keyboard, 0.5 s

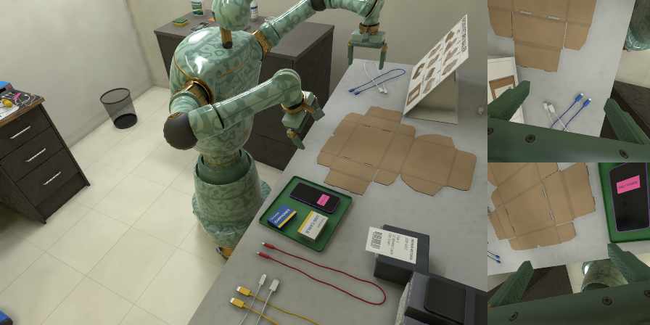R 134 615 819, 35 90 26, -54 42 -73, 110. L 408 614 1210, 4 100 -3, -80 4 59, 110. Base. Camera 814, -7 66 75, 99 11 0

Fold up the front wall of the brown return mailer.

B 7 66 1.7
